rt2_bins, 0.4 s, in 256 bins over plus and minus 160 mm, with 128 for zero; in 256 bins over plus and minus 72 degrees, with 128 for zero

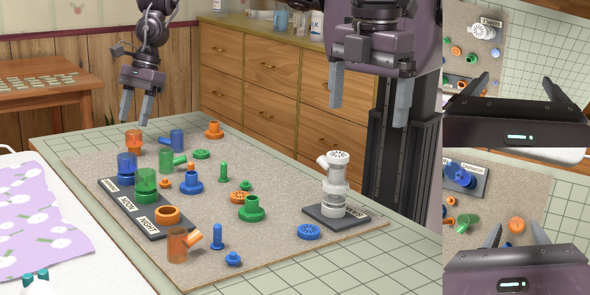R 516 -392 960, 35 1 -94, 3 -100 0, 58. L 579 236 1125, 0 0 -100, 18 98 0, 110. Base. Camera 1348 631 1371, -70 -62 -35, -67 74 1

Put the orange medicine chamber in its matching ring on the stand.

0 128 129 109 128 128 128 120 128 128 128 128 128 128 0 128 128 128
